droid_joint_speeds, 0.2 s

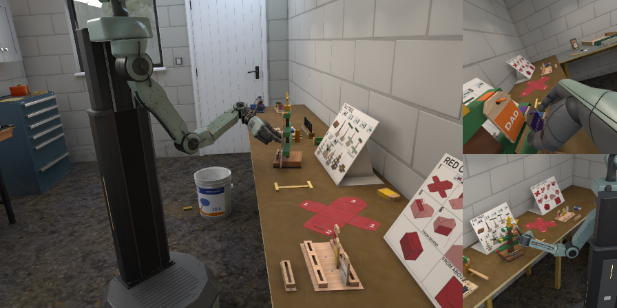R joints -87 24 88 -67 -103 140, 347 542 155, 69 47 -56, 56 -83 0, 32, tips 19 21 149, 20 91 150, 8 53 89, -13 48 79. Torso joints 595. Base. Camera 1334 -640 601, -71 63 -32, 68 73 -6

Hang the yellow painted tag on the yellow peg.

[-0.14, -0.19, 0.51, -0.12, -0.23, -0.25, 0.81, 0.005, 0.031, -0.005, 0.009, -0.031, -0.005, 0.000, 0.002, -0.009, 0.000, 0.005, -0.011, 0.000, 0.000, 0.000, 0.00]
